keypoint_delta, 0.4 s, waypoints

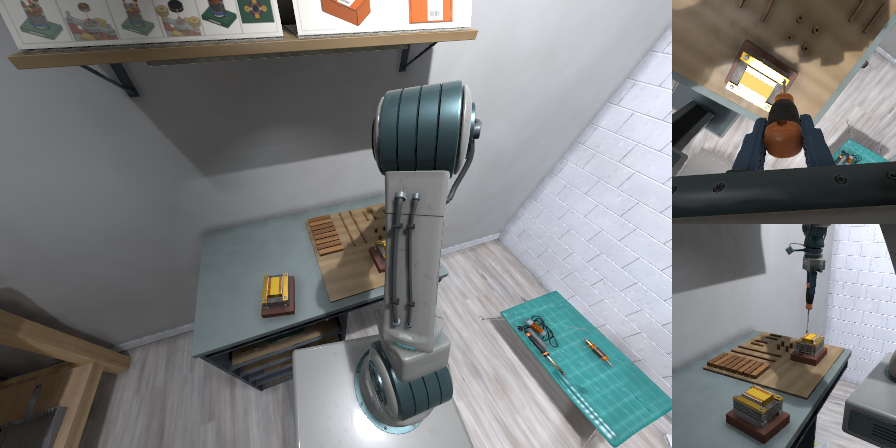R 239 482 541, 1 100 -1, 58 0 81, 31. Base. Camera 749, 0 73 68, 100 0 0

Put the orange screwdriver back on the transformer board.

R502492522509498496504500485
